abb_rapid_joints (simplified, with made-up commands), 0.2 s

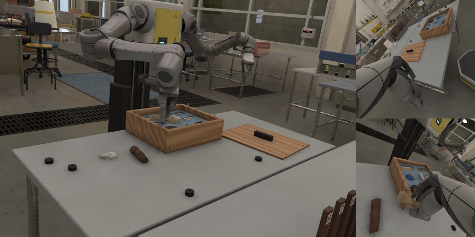R joints 30 69 -27 88 112 -100 -99, 504 -472 162, -2 2 -100, -49 87 3, 27, tips 15 29 134, 25 73 135, 7 72 136, -11 47 60. L joints -17 55 31 127 92 -88 -37, 376 482 213, 0 0 -100, -58 82 0, 23, tips 15 -24 123, 17 -78 124, 7 -47 80, -11 -43 71. Torso joints 793. Base. Camera 1207 -1406 529, -54 79 -30, 80 59 10
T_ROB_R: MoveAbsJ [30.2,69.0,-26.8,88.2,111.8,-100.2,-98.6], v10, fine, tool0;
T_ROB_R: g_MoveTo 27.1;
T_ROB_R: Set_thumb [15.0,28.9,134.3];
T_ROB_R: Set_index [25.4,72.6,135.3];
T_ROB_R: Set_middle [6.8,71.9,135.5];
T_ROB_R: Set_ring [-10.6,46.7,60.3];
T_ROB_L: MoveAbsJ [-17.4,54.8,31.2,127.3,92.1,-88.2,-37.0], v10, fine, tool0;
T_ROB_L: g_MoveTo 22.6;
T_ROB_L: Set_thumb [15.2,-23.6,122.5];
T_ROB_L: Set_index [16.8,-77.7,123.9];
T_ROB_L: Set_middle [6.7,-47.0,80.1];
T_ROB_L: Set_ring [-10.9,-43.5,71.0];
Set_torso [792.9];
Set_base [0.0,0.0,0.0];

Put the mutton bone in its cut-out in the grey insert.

T_ROB_R: MoveAbsJ [30.3,68.9,-26.9,88.0,111.8,-100.3,-98.7], v300, fine, tool0;
T_ROB_R: g_MoveTo 12.2;
T_ROB_R: Set_thumb [15.0,47.8,129.3];
T_ROB_R: Set_index [24.3,64.0,133.2];
T_ROB_R: Set_middle [6.3,62.8,132.4];
T_ROB_L: MoveAbsJ [-17.3,54.9,31.1,127.3,92.1,-88.2,-36.8], v200, fine, tool0;
T_ROB_L: g_MoveTo 23.1;
T_ROB_L: Set_thumb [15.2,-23.8,122.1];
T_ROB_L: Set_index [16.6,-77.6,123.9];
T_ROB_L: Set_middle [6.7,-47.0,79.9];
T_ROB_L: Set_ring [-10.9,-43.8,70.6];
Set_base [-21.1,55.6,-2.9];
